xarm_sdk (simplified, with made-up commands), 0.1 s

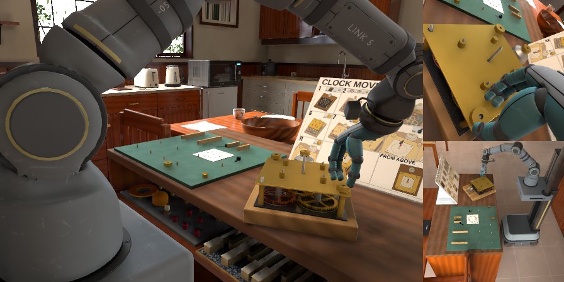R 517 -112 112, -15 -3 -99, 58 81 -11, 31, tips 12 17 104, 20 61 106, 5 62 105. Base. Camera -28 -344 323, 65 71 -26, 74 -67 1
arm.set_servo_cartesian([517.0, -112.3, 111.9, -173.7, -6.0, 143.5])
arm.set_gripper_position(332)
arm.move_thumb(12.5, 17.2, 104.3)
arm.move_index(19.7, 61.1, 105.6)
arm.move_middle(5.2, 61.5, 104.7)
base.move(0.0, 0.0, 0.0)

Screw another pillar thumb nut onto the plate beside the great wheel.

arm.set_servo_cartesian([515.2, -113.0, 110.6, -173.8, -6.5, 177.1])
arm.set_gripper_position(330)
arm.move_thumb(12.8, 16.5, 104.3)
arm.move_index(19.7, 61.5, 105.7)
arm.move_middle(5.1, 61.4, 104.8)
base.move(-0.1, -0.1, 0.0)
